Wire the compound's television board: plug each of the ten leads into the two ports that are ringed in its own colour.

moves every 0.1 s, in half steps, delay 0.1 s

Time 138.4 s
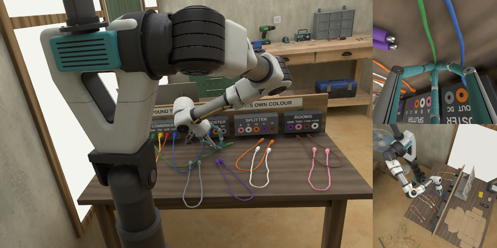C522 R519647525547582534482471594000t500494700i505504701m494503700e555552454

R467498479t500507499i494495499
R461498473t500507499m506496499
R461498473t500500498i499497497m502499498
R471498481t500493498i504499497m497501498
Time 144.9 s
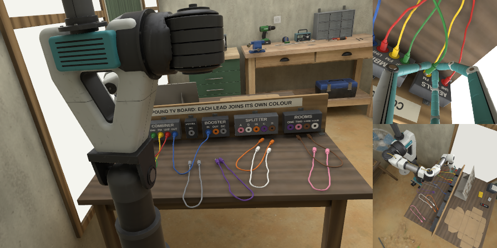C522 R418624536500597525400499502009t500485699i507506698m493505698e499528481

R449572528501480498500t500520492i491484493m504487496
R469554527503486499500t500522491i489482492m506485495
R485532529t500519494i492484494m503487497
R495514526502496501500t500516495i495487496m501490498
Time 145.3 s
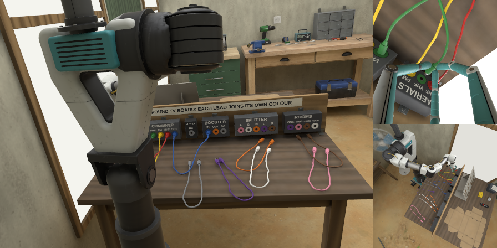C522 R412634541498597525400500493009t500485699i507505698m493505698e490535480

hold
Rt500517494
Rt500519493i495487496
hold
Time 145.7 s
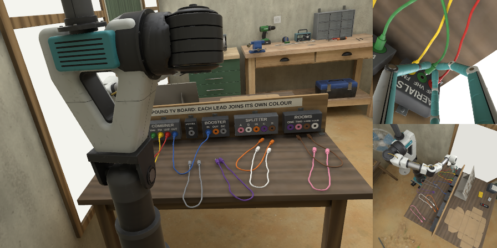C522 R411634543498597525400500492009t500484699i507505698m493505698e489535479

hold
Rt500517494
hold
R501498498
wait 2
R500498504500498500500
R501498513
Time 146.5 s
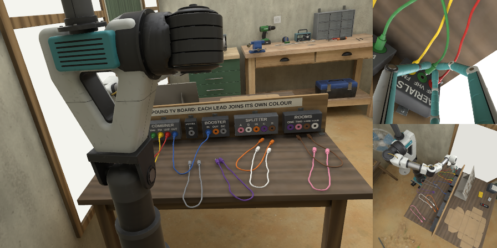C522 R412634543497597526400500492009t500485699i507505698m493505698e489535479

R501496520
R501498522
R502498518507500498500
R500498511513500499500
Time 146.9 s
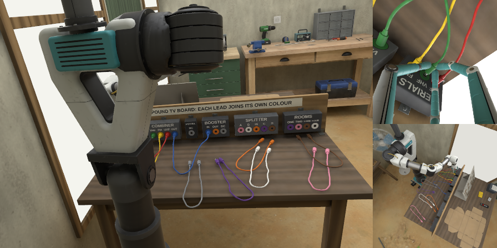C522 R412634546497597525400499491009t500485699i507505698m493505698e487536479

R500498504522500498500t501519493m500490498
R501498503527500497500i493486495m501489498
R501498503525500496500t501521493i491484494m503487497e512496502
R501496503520500497500t501521492i488483492m506486495
